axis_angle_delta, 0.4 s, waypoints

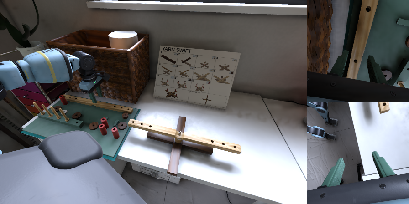R 539 -210 180, -14 33 -93, 92 39 0, 62. L 424 626 68, 0 0 -100, -92 -39 0, 43. Base. Head 39 41. Camera 202 54 510, 58 48 -66, 64 -77 0

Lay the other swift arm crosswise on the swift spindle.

right position: 0.0 0.0 0.0
left position: 0.1 -0.3 -4.0; rotation: 0.98 -0.14 0.12 0.2
base: 0.0 0.0 0.0
